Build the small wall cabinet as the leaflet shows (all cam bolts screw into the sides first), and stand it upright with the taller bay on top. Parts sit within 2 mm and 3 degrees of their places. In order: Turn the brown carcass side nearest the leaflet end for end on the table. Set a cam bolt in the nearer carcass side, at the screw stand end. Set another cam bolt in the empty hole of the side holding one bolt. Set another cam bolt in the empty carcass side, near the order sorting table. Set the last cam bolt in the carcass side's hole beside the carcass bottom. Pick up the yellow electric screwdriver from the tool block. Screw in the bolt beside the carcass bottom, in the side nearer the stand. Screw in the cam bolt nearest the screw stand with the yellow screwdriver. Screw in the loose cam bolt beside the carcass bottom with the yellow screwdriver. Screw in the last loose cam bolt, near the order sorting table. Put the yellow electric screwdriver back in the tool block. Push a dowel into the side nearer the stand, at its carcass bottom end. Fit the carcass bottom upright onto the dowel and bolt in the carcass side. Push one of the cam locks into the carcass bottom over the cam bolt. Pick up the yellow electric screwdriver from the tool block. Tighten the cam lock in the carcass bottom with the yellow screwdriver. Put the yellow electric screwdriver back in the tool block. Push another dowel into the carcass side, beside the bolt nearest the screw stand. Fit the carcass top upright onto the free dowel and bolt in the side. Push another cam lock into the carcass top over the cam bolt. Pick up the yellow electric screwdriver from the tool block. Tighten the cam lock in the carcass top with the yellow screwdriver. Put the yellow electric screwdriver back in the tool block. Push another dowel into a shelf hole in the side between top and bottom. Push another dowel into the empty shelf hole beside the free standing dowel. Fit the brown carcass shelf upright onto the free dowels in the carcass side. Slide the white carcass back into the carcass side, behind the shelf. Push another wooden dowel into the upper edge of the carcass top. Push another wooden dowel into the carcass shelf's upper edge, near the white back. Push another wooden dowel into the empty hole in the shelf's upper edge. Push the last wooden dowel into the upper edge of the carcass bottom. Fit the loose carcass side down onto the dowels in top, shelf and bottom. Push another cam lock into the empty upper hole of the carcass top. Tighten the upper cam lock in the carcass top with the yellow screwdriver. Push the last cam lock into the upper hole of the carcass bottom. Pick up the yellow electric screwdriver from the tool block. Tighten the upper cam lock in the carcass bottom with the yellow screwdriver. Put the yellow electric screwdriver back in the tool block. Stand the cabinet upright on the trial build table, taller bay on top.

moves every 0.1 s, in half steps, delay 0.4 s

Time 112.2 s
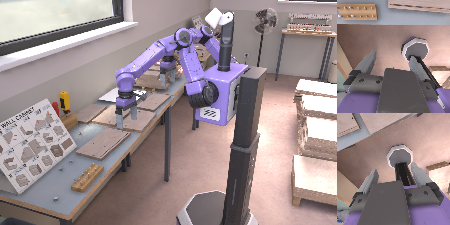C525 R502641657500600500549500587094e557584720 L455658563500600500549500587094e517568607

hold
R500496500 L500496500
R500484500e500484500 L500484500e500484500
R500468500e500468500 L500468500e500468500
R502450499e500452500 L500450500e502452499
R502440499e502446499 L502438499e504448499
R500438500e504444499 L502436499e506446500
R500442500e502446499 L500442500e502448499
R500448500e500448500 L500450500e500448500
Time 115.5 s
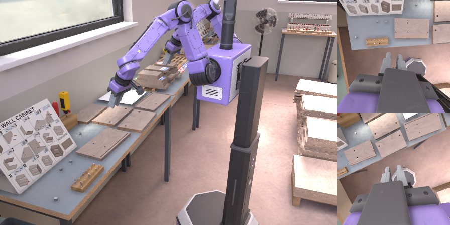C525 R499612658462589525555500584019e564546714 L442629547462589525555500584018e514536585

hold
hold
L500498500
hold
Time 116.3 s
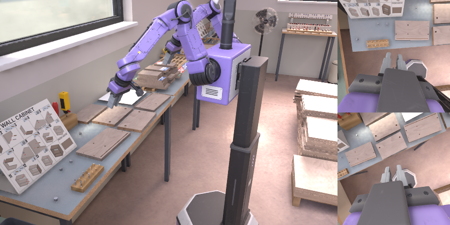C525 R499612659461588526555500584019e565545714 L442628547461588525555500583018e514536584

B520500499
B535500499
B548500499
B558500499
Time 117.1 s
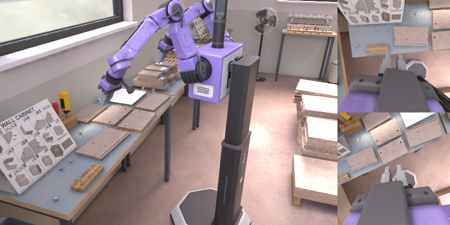C525 R486611666461588526555500583019e554545720 L429628555460588526555501583018e503536591

B541500499
B528500499
B513500500
B503500504
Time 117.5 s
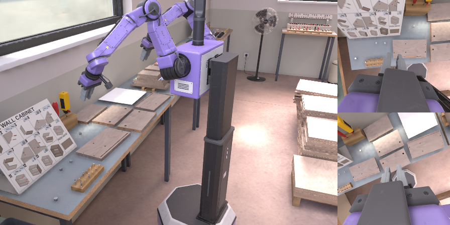C525 R463612680461589526556500583019e532545732 L405629569461588526556500583018e480536604

B499500513
B499500523
L499500498 B500500533
R492504500 B500500542
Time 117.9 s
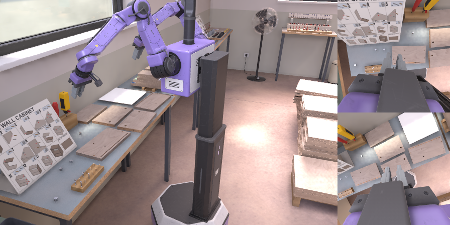C525 R453612685462589526556500583019e521545739 L395629574461589526556500583018e469536610

L497502499 B500500551
B500500559
L507498496 B500500566
R505498496 L505498496 B500500572
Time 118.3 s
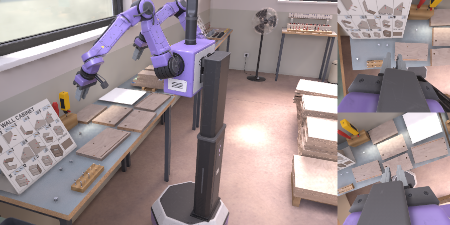C525 R453611678459588523550500587019e517545737 L403628563459588523550501587018e471536606

B500500576
B500500580
L500500500 B500500583
L502500499 B500500585
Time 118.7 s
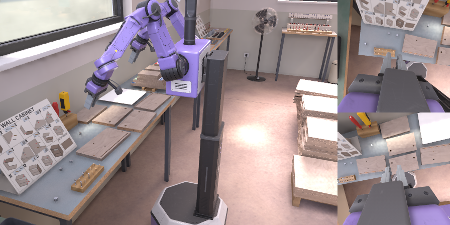C525 R450612662456588516534500594019e503545732 L421628540456588516534500594018e480536595

B500500586
R502498499 B500500585
L500500500500498500500 B500500584
B500500580
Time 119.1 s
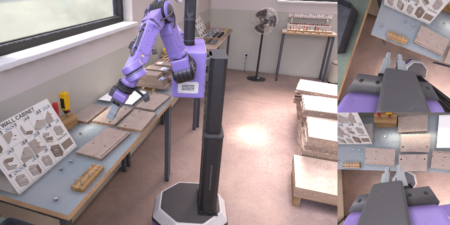C525 R450612640454589505511500599019e486545721 L449628515454588505511500599018e495536582

B500500576
L501498502 B500500570
B500500564
L499498503 B500500557
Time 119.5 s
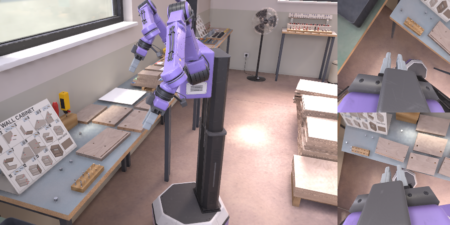C525 R456612618454588494487500599019e471545705 L486628496454588493487500599018e513536573

R499500503 B500500549
B500500540
B500500530
R499500503 L496500501500502500500 B500500520
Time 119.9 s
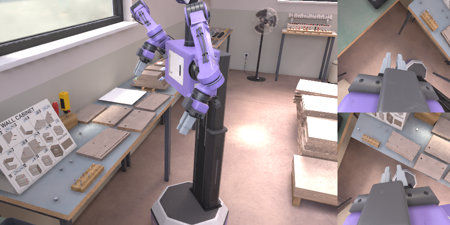C525 R464612602456588485468500595019e461545689 L517628488456588484467500594018e530536569

B500500511
R497500503 L496500501
hold
hold
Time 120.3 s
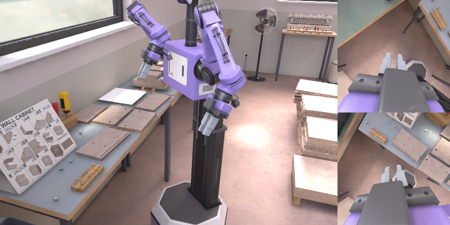C525 R470612594458588480458500591019e457545679 L535628487458588480457500590018e540536568

hold
hold
R499504503500502500540 L497502503500500500540
R487526512498508501540 L474512519502504499540e471506507
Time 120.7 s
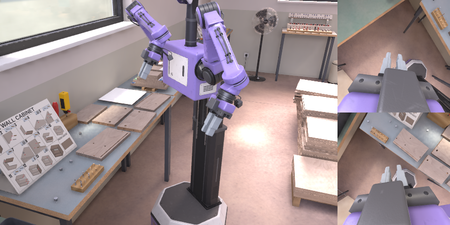C525 R470612593458588480456500590019e457545678 L537628487458588479457500590018e542536568

R470554526496516499540 L447526540502510499540e440514515
R453586542493524498535 L415544563504516499535e422518525
R440608555493530498500 L394554577504518499500e431516532
R435620560491532499500 L384558585506520500500e446512536
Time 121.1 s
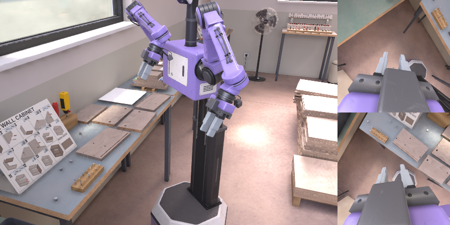C525 R470612593458588480457500590052e457545678 L536629487458588480457500590048e542536568

R438622562491534499500 L385560589506522500500e458510534
R440622561491534499500 L387560588506522500500e462512531
R440622561491534499500 L387562588506522500500e472510524
R437624560491534499500 L383560587506522500500
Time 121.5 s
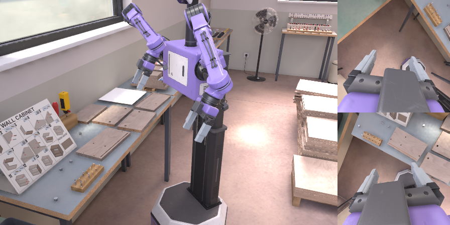C525 R462627600456588483471504596094e452549680 L521636497457589485465499594094e531538571

R435624560491534499500 L382560590506522500500
R435624560491534499500 L382560590506522500500e462520514
R438622562491534499500 L383560589506522500500e460524506
R438622562491536499500 L383560587506522500500e468522491
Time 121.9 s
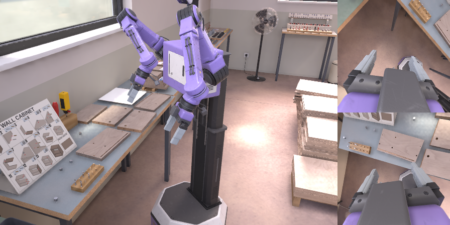C525 R451649611453588487491510599094e444555681 L502647512456590494477495597094e523541577

R438622562491536499500 L383560587506522500500e472524484
R441618558491534499500 L381560588507522502500e468530479
R445608553491530499500 L381558588507522502500e466536473
R455588544494524500500 L381558588505522503500e459542477
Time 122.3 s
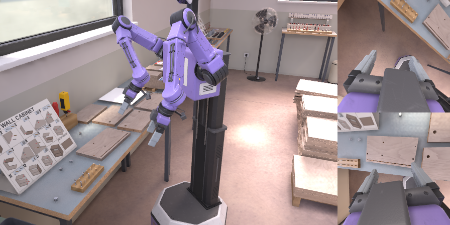C525 R439671621452588492512515598094e436565681 L481658528457590503490492599094e517544580

R465568534496518499500 L383558587504520501500e456548474
R481538521 L382558585504520501500e447558485
R490516509498506501500 L382558585506522500500e447566485
L382558585507522502500e448574487
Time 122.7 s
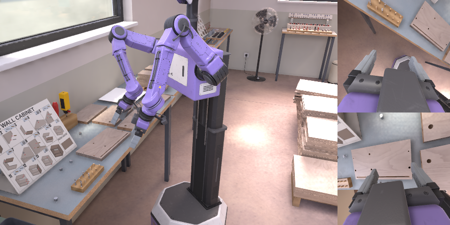C525 R429691631452588498531520593094e430579682 L461669543458590512503488599094e511549577

L383558587507522502500e450582487
L382558585505520503500e450590488
L382556583504520501500e453600490
L385554580504520501500e456608495
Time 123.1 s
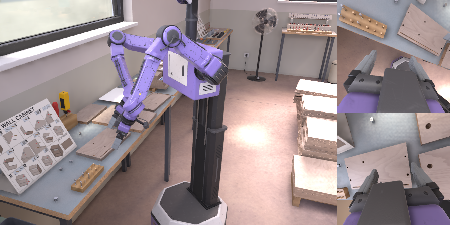C525 R425698635452588499537521590094e427585683 L441679558461590521516485598094e502559574

L393550574504518501500e462614499
L412542559504514501500e472604505
L434532544503510501500e482584510
R502500499 L461516523e490552503
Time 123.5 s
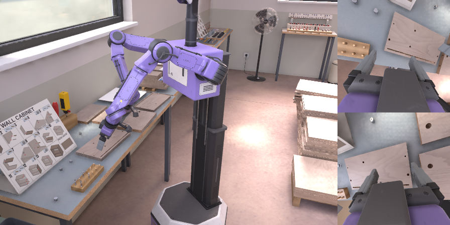C525 R425698634452588499538521590094e427585683 L421690574464589529528481594094e493574572

L482506508e496524501
hold
hold
hold
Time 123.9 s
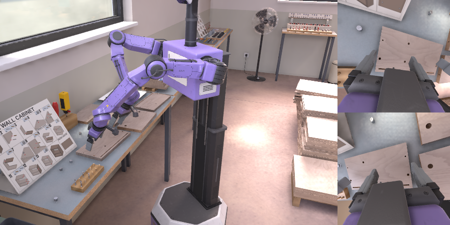C525 R425698634452588499538521590094e427585683 L406698585468588534537478590094e487595574

hold
hold
R498500501
hold
hold
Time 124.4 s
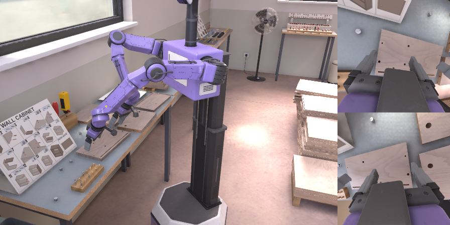C525 R426698634452588499538521590094e427585683 L405698585467588534537479591094e487596574

R500522500 L500520500501502502500
R500540500 L499540503
R500550500 L499550503
R499544498 L500544500
R500536500 L500536500
R502530499 L503530501
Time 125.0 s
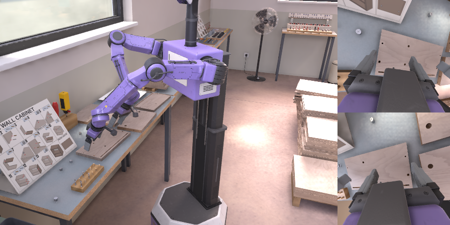C525 R425698634452588499538521590094e427586683 L405698585467588534537479590094e487596573

R501520496 L502520506
R496512489 L506512511
R493504483 L507504515
R492502482 L508502518
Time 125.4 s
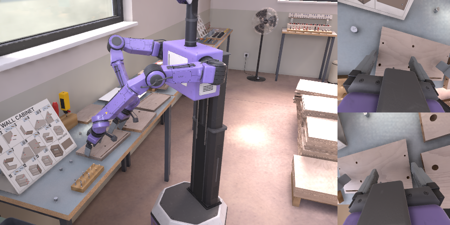C525 R425707634452588499538521590094e427592680 L405707585467588535538479590094e487604573

R491500480 L509502520
hold
R492498482492498502500
hold
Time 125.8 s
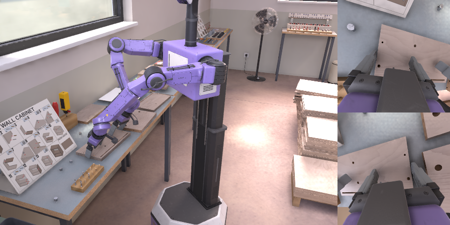C525 R425710634453588501538520590094e427594678 L405709585466588534537480591094e487605574

hold
R491492480 L509498522
R491488478 L509492522
R491480478 L509484522
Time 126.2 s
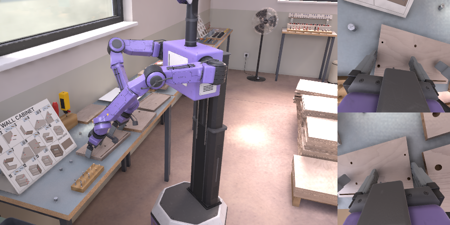C525 R425710634453588503538517591094e427594677 L405709586465588532537482591094e486605574

R491472480 L510480524
R491474480 L510484526
hold
R491488480
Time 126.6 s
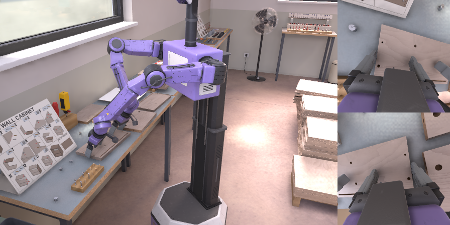C525 R425709633454589503538517591094e427594677 L405708585465588531537482591094e486603574

L510502524
hold
R491490480 L512500524
R490484480491496505500 L514496523507500496500
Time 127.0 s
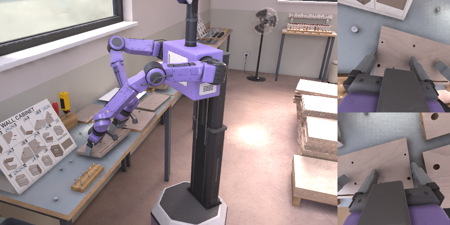C525 R425707633454589503538517591094e427592678 L405706585465588531537483591094e487601574

R488480481491492505500 L517490522509496495500
R483478485491482505500 L526488521509486495500
R477480488490472503500e497486530 L534490521510476497500
R472484490490464503500e494486542 L542494520508468498500
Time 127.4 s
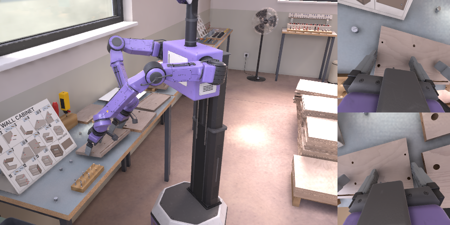C525 R425707633454589503538517591094e427592678 L405705585465588531537483591094e487600574

R469488489492460502500e494488546 L546500521510464497500
R469490487490458503500e496488541 L549502522510462497500
R468490485490456503500e499488536 L550502524510460497500
R471492482490456503500e497488539 L550502526510460497500
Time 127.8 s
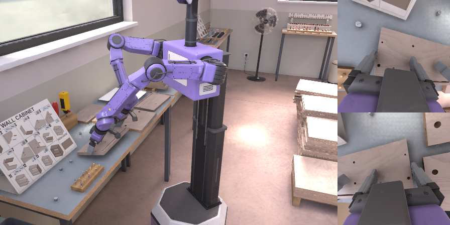C525 R423705634454589498529517594094e427590681 L408703585461588527528483595094e487595574

R473490479490456503500 L549502529510460497500
R474492479490454501500 L548500533510462499500
R474490477492454500500 L547500536510462499500
R477490474492454500500 L545498536510462499500
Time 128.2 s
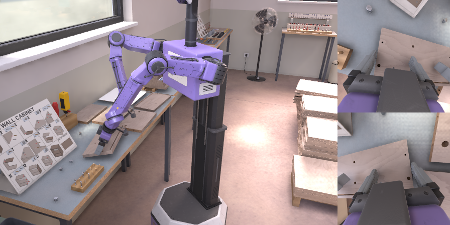C525 R418705636456589487506518598094e426587687 L415703584456588517504483598094e489588572

R480492471492456500500 L543498537509460501500
R484492469489456499500 L542496541509460501500
R486492469491456499500 L541496544509460503500
R490492468491454497500 L537496545511462503500
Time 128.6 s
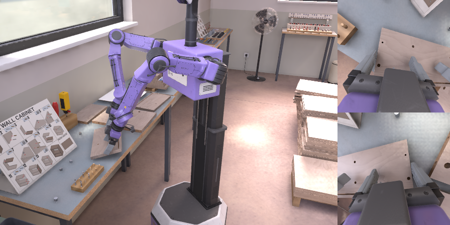C525 R413705636461589476481517597094e426585692 L423704585453588506480483596094e491584569

R493492464491454497500 L535498545509462503500
R497494463491454497500 L533496546509462503500
R501492462492456496500 L534496548509460503500
R508494464492456496500 L532494549508460506500
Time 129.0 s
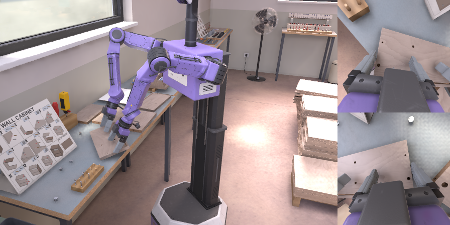C525 R408704634469589466455517588094e427582694 L432704588453588492453483587094e492583567

R511494463492456494500 L530494549508460506500
R516496464494454494500 L528494550509460508500
R520496464494454494500 L529494552509460508500e492520513
R531496465494454494500 L533494552507460508500e492526507
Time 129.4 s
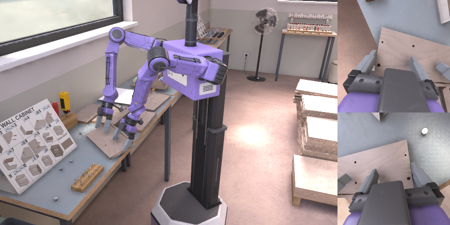C525 R406704631477589460437517576094e427582693 L439704592456588483436483574094e491583569

R542498468493456492500 L535496552505462509500e492526507
R555508474495464491500 L538504549505468509500e491538499
R562520483495472491500 L537514543505476509500e491544499
R555528487 L522522531e494544494
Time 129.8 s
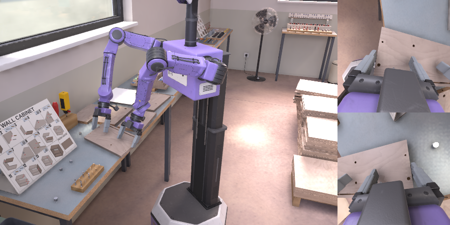C525 R405704627488589455418517555094e427582691 L448704598463588472417483554094e489585573

R543530489 L502524520e495538497
R531520490 L487514512e498524494
hold
L480496509
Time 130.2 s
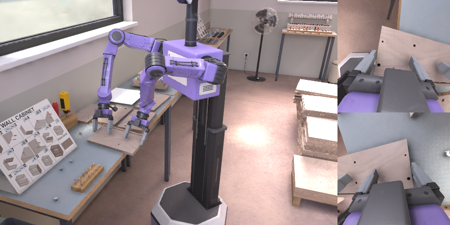C525 R409706626496588454410517541094e426584690 L457706604468588466410483540094e488590573

hold
hold
R517500495 L489494504
R508498500 L498494501
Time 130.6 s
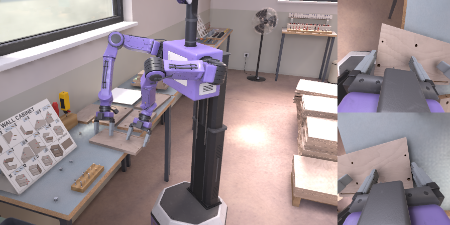C525 R410709625496588453410517540094e425588691 L458710605468588466410483539094e487595573

R501492502 L503488497
R496482501 L507480496
R494462502 L507462496
R496446501 L506446498
R500438500 L502440499
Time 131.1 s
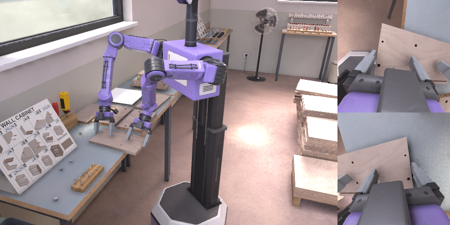C525 R411709626499588453410520539094e425588692 L459709605466588467410480539094e487595572

R502444499 L500444500
R502464499 L500464500
L500482500
hold
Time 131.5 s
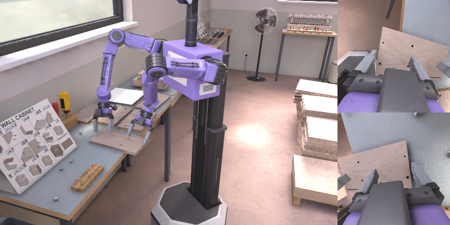C525 R410703626500588452410521539094e426584693 L460703604465588467411478539094e489591570

R498500501
hold
hold
hold
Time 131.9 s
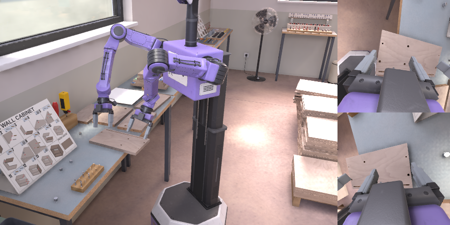C525 R410697626500588452410522539094e428578693 L460697604465588467411478539094e490585569

R506466500499506498460 L474500489513510507460
R515436500500518494460 L448500481528522514460
R530416501498538486460 L423490468543536524460
R546424500497556478486 L417480461549546529486
